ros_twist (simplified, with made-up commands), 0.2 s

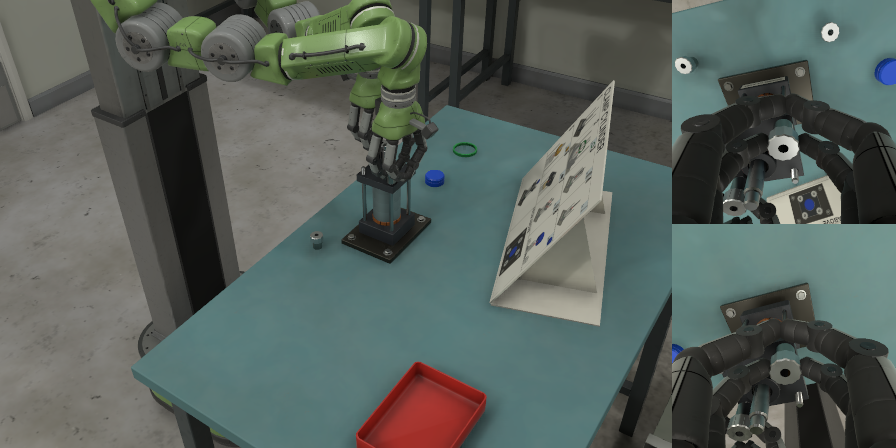R 618 -40 189, -1 0 -100, -23 -97 0, 0, tips 18 -7 142, 18 4 140, -18 19 146, -18 -17 145. L 519 32 189, 1 0 -100, 23 97 0, 0, tips 19 6 143, 18 -5 142, -18 -18 146, -18 18 147. Base. Camera 1219 -993 935, -49 62 -61, 81 59 -5

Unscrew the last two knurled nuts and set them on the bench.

right_twist: {linear: {x: -0.003, y: 0.002, z: -0.004}, angular: {x: -0.04, y: 0.00, z: 0.12}}
right_gripper: {position: 0.000}
right_thumb: {thumb_x: 0.000, thumb_y: 0.000, thumb_z: 0.000}
right_index: {index_x: 0.000, index_y: 0.000, index_z: 0.000}
right_middle: {middle_x: 0.000, middle_y: 0.000, middle_z: 0.000}
right_ring: {ring_x: 0.000, ring_y: 0.000, ring_z: 0.000}
left_twist: {linear: {x: -0.002, y: -0.003, z: 0.000}, angular: {x: 0.01, y: 0.03, z: 0.12}}
left_gripper: {position: 0.000}
left_thumb: {thumb_x: 0.000, thumb_y: 0.000, thumb_z: 0.000}
left_index: {index_x: 0.000, index_y: -0.006, index_z: 0.001}
left_middle: {middle_x: 0.000, middle_y: -0.005, middle_z: 0.005}
left_ring: {ring_x: 0.000, ring_y: 0.005, ring_z: 0.000}
cmd_vel: {linear: {x: 0.000, y: 0.000}, angular: {z: 0.00}}
